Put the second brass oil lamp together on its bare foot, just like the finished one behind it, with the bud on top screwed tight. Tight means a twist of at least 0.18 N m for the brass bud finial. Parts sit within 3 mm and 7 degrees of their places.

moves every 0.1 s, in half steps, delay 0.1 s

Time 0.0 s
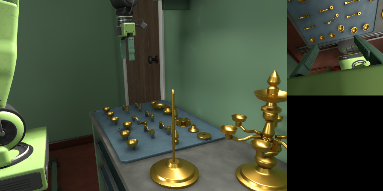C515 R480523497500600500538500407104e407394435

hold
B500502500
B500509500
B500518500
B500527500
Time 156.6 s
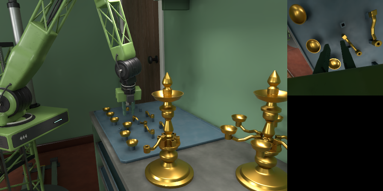C515 R475593506492597524595500530029e441423492

B500500556
B500500559
B500500554
B500500543
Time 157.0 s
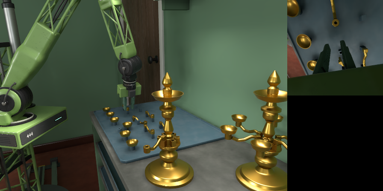C515 R473593529489597523589500545029e442423511

B500500525
hold
hold
hold
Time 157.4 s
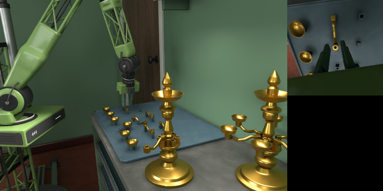C515 R470593542487597521585500553029e440423521

hold
hold
R501510496
R501522494
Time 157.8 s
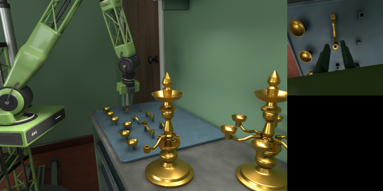C515 R471593541487597522585500552029e441423520

R501530496
R501528498500502500500
R501522498
R500514498
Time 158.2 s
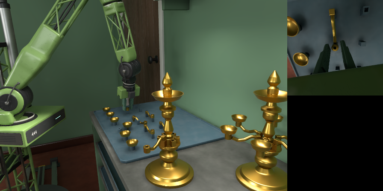C515 R471599540487597522586500552029e446427520

hold
hold
hold
R500500500500500500478
hold
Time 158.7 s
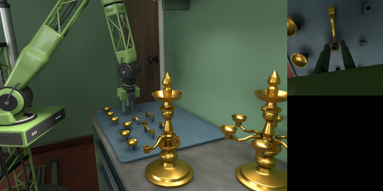C515 R471600540487597522586500551029e447428520

hold
hold
hold
hold
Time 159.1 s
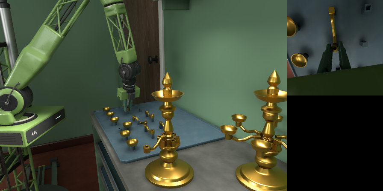C515 R471600540487597522586500552017e447428520

hold
hold
R500488500
R500474500
R501454498
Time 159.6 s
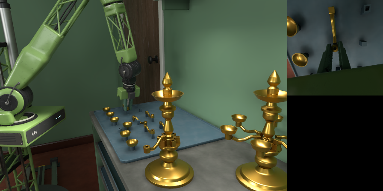C515 R471599540487597522586500551017e447427520

R504444493
R511452479
R521466460500498500500
R530474439
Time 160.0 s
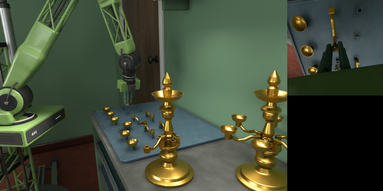C515 R473588537487597522586500552017e438421517

R539472424500498500500
R545474417500498500500
R545472415500496500500
R544472413
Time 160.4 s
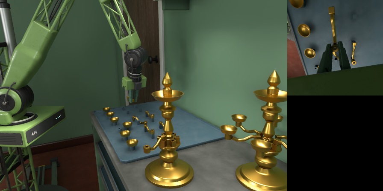C515 R481582520486597522585500553017e436419506

R544472413500498500500
R544472413500498500500
R545472415500496500500
R547472414
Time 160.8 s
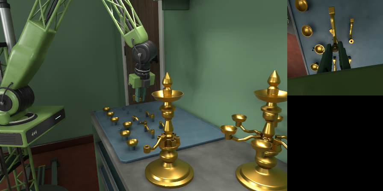C515 R491576501486596522583500555017e436419494

R545472415498498500500
R543472415498498500500
R541476422500498500500
R535480434500498500500
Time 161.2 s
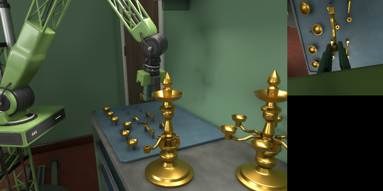C515 R501570482485597521582500557017e437420484

R526482448
R519488467
R511494479500498500500
R506498490
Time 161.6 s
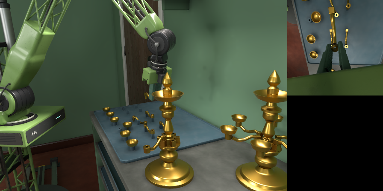C515 R506567472485597521582500558017e438422478

hold
hold
hold
B500500498
B500500489
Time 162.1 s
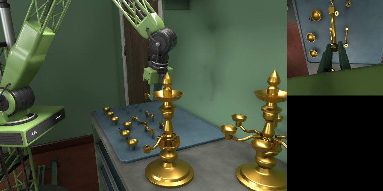C515 R506566471485596521581500558017e438422477

B500500472
B500500458
B500500455
B500500465
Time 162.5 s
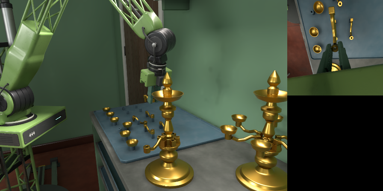C515 R503566458486597522586500552017e436422469

B500500483
hold
hold
hold
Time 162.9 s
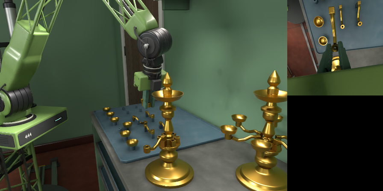C515 R500566446488596523589500546017e433422462

hold
R510494500
R524486498
R547472499
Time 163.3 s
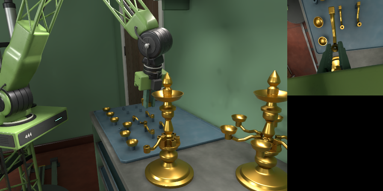C515 R501566447488597523589500546017e434422462

R567460496
R582454492500498500500
R590452488
R590452480
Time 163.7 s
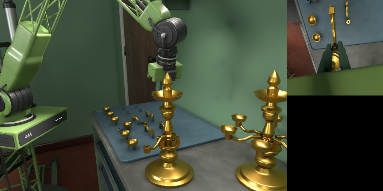C515 R514558445487596523588500547017e438425463

R586456466
R580462449502498500500
R574470432
R560482417500498498500
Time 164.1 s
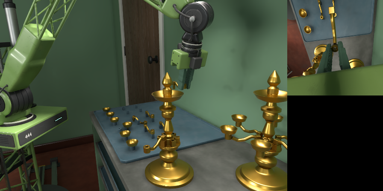C515 R533548438487596523588500548017e446432459

R544490405500496498500
R537496398
R532500397500498500500
R520508398500498500500
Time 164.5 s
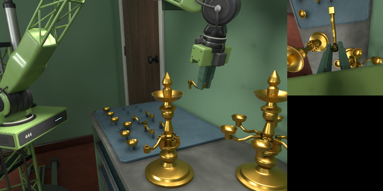C515 R544545418487596523587500550017e454443448

R504518398500498500500
R482528401
R463536408500498500500
R449542418
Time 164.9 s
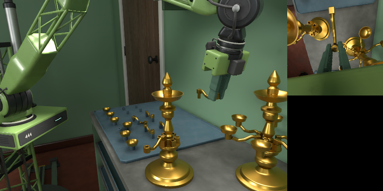C515 R545548396486596523586500551017e457453435

R441548428500498500500
R436550440
R436552450
R448552474
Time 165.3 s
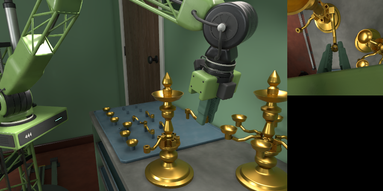C515 R533559380486596523585500552017e453454425

R462546495498498500500
R479534507
R490520509
R495510505
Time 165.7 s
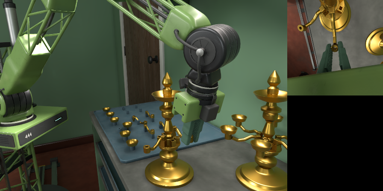C515 R524569377486596523585500553017e450453422

hold
hold
hold
R502504500
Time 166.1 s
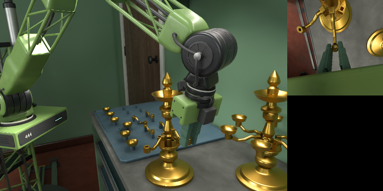C515 R523570378486596522585500553017e450453422

R501510498
R500518498
R498520500
R500520500500500498500
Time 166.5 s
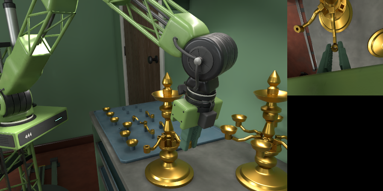C515 R523573378486596523585500553017e450454422

R500516500
R500508500
hold
R500502500
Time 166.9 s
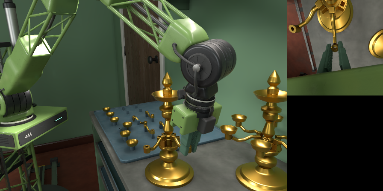C515 R523576378486597522585500553017e451455421

hold
R500502500500502500515
hold
hold
hold
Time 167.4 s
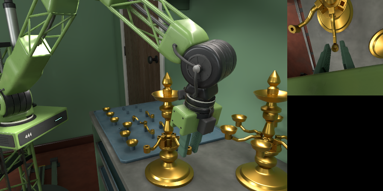C515 R523576378487596523585500552031e451455421

R500498500
R501488498
R504472493
R507446486
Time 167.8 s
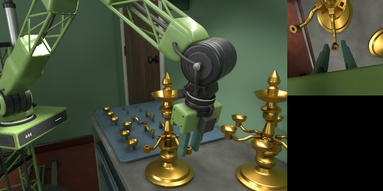C515 R524574377487597523585500552032e451455421

R511426485500500500497
R518422498
R529432516
R539454548
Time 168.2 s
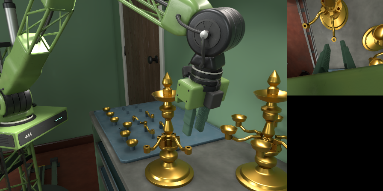C515 R527559376487597522585500552029e449452422

R546472577
R544488596
R535498601
R522504606
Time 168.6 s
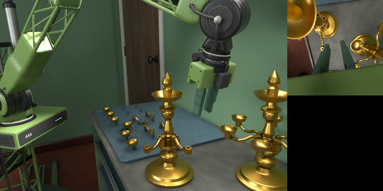C515 R536554393486597522585500552029e452449432

R512510606
R504516606
R499518605
R491520605
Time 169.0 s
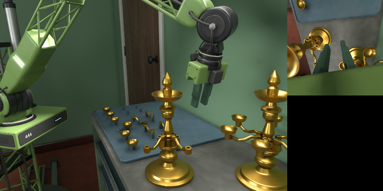C515 R538556416487597522585500552029e454444445

R487524604
R485524605
R485526605
R482526603
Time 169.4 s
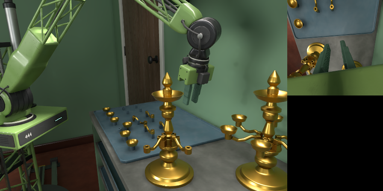C515 R536562440487597522585500552029e453438457

R482524601
R482526601
R480528602
R475528601500502500500
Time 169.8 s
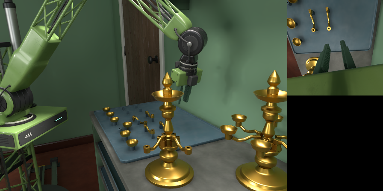C515 R532568462487597522585500552029e453435469

R471530598
R464534595
R459538593
R452540588
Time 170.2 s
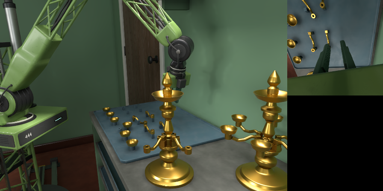C515 R526574481487597522586500551029e452432481

R445542579
R439544571
R437544563
R445540551
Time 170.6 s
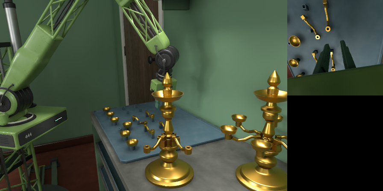C515 R512585501487597522586500551029e452431490

R458536537
R474530521
R488522509
R497510503
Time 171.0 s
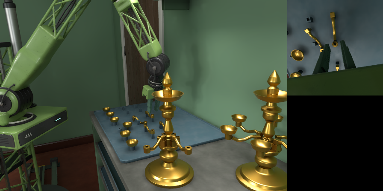C515 R504592508487597522586500551029e453431495

hold
R500500500
hold
R500502500
R500512498
R500522498
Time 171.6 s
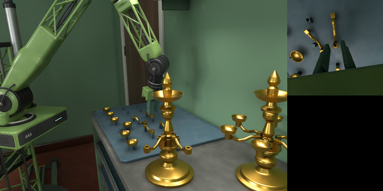C515 R504593508487597522586500551029e454432496

R500528500
R500528500
R500522500
R500514500
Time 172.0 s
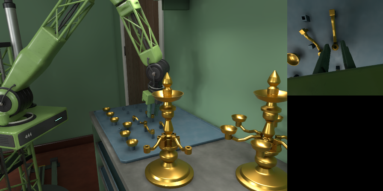C515 R504598508487597522586500551029e457436495

R500506500
hold
R500500500500500500478
hold
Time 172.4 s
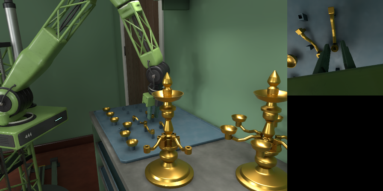C515 R504600508487597522586500551029e459437495

hold
hold
hold
hold
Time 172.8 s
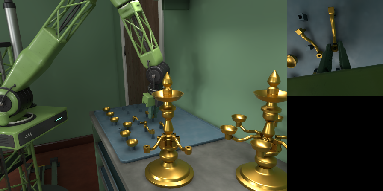C515 R504600508487597522586500551017e459437495

hold
hold
R500486500
R500470498
R499452496500504500500
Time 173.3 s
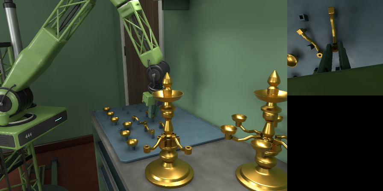C515 R504599508487597522586500551017e458436495

R500442492500512500500
R501450477500528500500
R503468460500548502500
R505478445500566502500
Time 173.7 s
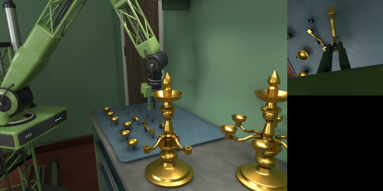C515 R504588504491597524593500537017e450429493

R505478435500578500500
R504476431500582498500
R503476429500582500500
R503476429500582500500
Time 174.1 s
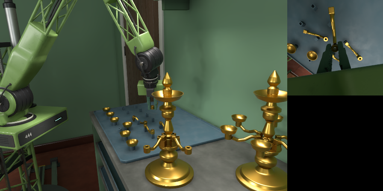C515 R505583490505597526598500479017e443424484

R505476427498584500500
R503478429498580500500
R502478432500576500500
R501480436500570500500
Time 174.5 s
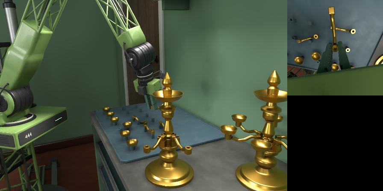C515 R506578474519597518567500426017e435420478

R501482444498562500500
R500484449498558500500
R499486453500552498500
R500488457500548498500
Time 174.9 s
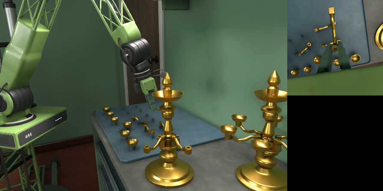C515 R506574462525597507526500403017e429417475

R500488459498546500500
R498488459498544500500
R498486459500542500500
R499486461500542500500
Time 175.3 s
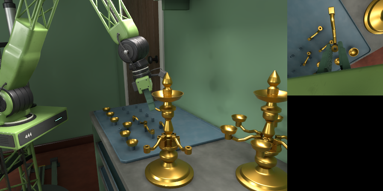C515 R505571453526597498492500400017e427415473

R499488461500544500500
R496488460500544500500
R496488458498546500500
R496486458498548500500
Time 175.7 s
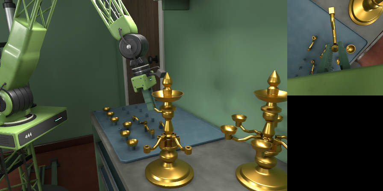C515 R505569444523597490460500408017e425415472

R498486457500548500500
R496486451500552500500
R495488448498558500500
R499498447498550500500
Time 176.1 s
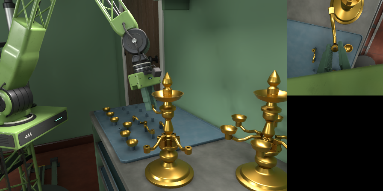C515 R504566434517597482428500430017e424415470

R504516450500534500500
R507526461500520500500
R507520478
R504510491
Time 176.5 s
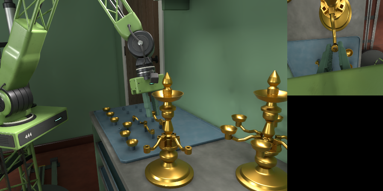C515 R505569424512597478414499448017e428418465

R501504496
hold
hold
hold
R500506502
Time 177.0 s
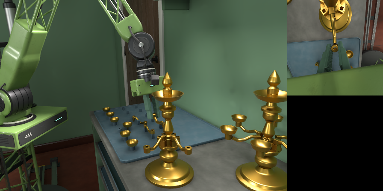C515 R505570423513597478414499448017e429419464

R499512502500502500500
R500518500
R500520500
R500520500
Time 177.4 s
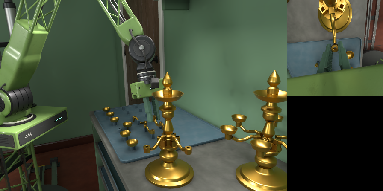C515 R505573423513597478414499449017e431420464

R500514500
R500508500
hold
hold
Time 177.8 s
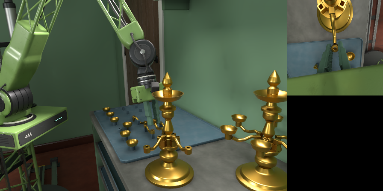C515 R505576423513597477414500449017e433422463

R498502500500500500515
hold
hold
hold
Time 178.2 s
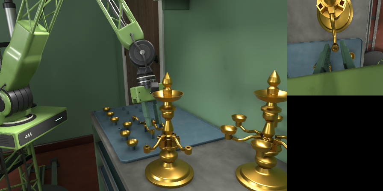C515 R505576423513597477414500449032e433422463

R500498500
R499486502
R498474507
R497464511500498500500
